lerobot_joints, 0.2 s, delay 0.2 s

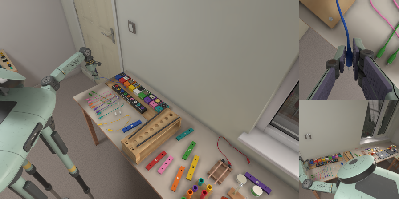R joints -22 89 74 57 90 97 58, 882 -106 106, -1 -18 -98, -100 5 0, 11. Torso joints 572. Base. Camera -392 -653 1108, 71 5 -70, 7 -100 -1
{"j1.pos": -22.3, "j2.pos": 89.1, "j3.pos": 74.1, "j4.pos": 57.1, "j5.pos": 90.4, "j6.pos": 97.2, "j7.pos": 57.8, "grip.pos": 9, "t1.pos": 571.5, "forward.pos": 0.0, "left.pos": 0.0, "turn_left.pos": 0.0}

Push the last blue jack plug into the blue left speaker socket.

{"j1.pos": -15.2, "j2.pos": 90.4, "j3.pos": 67.5, "j4.pos": 48.5, "j5.pos": 88.1, "j6.pos": 84.7, "j7.pos": 37.5, "grip.pos": 6, "t1.pos": 571.4, "forward.pos": -0.1, "left.pos": -0.2, "turn_left.pos": 0.0}
